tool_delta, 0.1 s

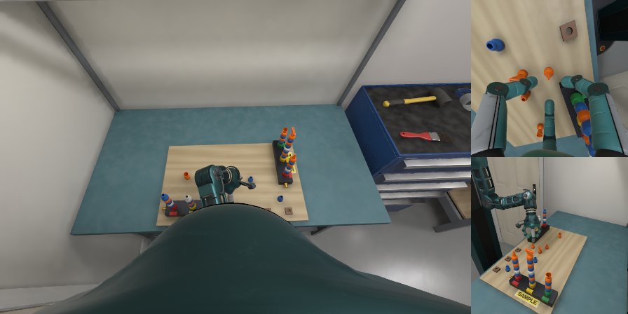R -29 772 299, 0 100 0, -74 0 -67, 47, tips 0 -32 152, 27 16 153, -27 16 152. Base. Camera 867, 0 86 51, 100 0 0

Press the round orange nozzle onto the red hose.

R503496515501500503501t500501500i500500500m500500500 B500500500
